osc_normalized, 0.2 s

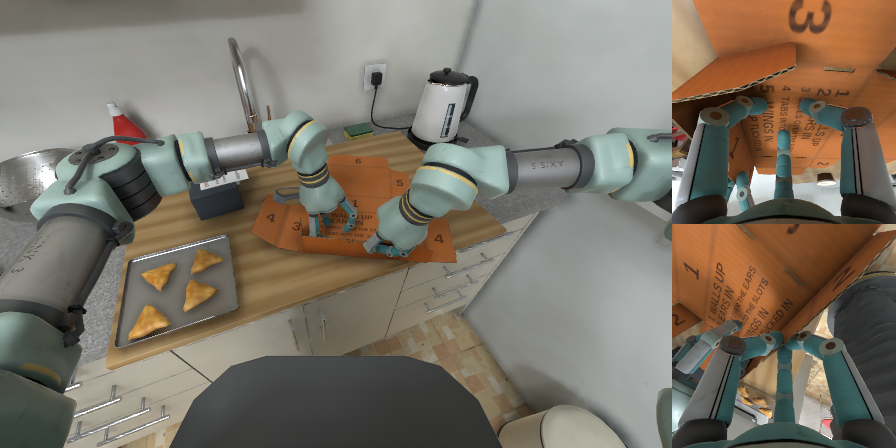R 453 -90 86, 26 25 -93, -96 2 -26, 0, tips 0 -9 143, 4 6 142, -6 5 142. L 531 6 52, 0 -22 -98, 88 46 -11, 44, tips 0 30 146, 26 -16 146, -26 -15 147. Base. Head 0 47. Camera 103 -1 527, 68 0 -73, 0 -100 0

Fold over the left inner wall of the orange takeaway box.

[0.000, 0.000, 0.000, 0.000, 0.000, 0.000, 1.00, 0.000, -0.063, 0.040, 0.069, 0.049, 0.064, -0.061, 0.045, 0.060, 0.000, 0.000, 0.000, 0.000, 0.000, 0.000, 0.38, 0.000, 0.004, 0.007, 0.000, 0.000, 0.000, 0.000, 0.000, 0.000, 0.000, 0.000, 0.000, 0.000, 0.000]
